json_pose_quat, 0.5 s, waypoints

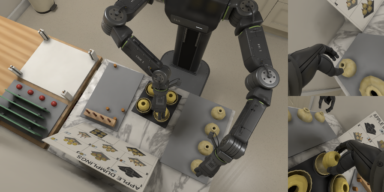R 558 51 95, 0 0 -100, 94 35 0, 51, tips 13 8 105, 20 71 105, 5 71 105, -9 35 47, -18 34 43. L 711 307 84, 0 0 -100, -94 34 0, 33, tips 12 -16 105, 20 -62 105, 5 -62 105, -8 -34 56, -18 -33 51. Base. Camera 839 145 1017, -31 -20 -93, -44 90 -5
{"right": {"position": [0.558, 0.051, 0.095], "rotation": [0.000, 0.572, 0.820, -0.002], "gripper": 0.051, "thumb": [0.013, 0.008, 0.105], "index": [0.020, 0.071, 0.105], "middle": [0.005, 0.071, 0.105], "ring": [-0.009, 0.035, 0.047], "little": [-0.018, 0.034, 0.043]}, "left": {"position": [0.711, 0.307, 0.084], "rotation": [0.001, 0.576, -0.818, -0.001], "gripper": 0.033, "thumb": [0.012, -0.016, 0.105], "index": [0.020, -0.062, 0.105], "middle": [0.005, -0.062, 0.105], "ring": [-0.008, -0.034, 0.056], "little": [-0.018, -0.033, 0.051]}, "base": [0.000, 0.000, 0.000]}

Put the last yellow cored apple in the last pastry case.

{"right": {"position": [0.558, 0.050, 0.093], "rotation": [0.001, 0.571, 0.821, 0.000], "gripper": 0.036, "thumb": [0.013, 0.019, 0.104], "index": [0.020, 0.066, 0.105], "middle": [0.005, 0.064, 0.104], "ring": [-0.008, 0.035, 0.048]}, "left": {"thumb": [0.012, -0.017, 0.104], "middle": [0.006, -0.062, 0.105], "ring": [-0.008, -0.034, 0.055]}}
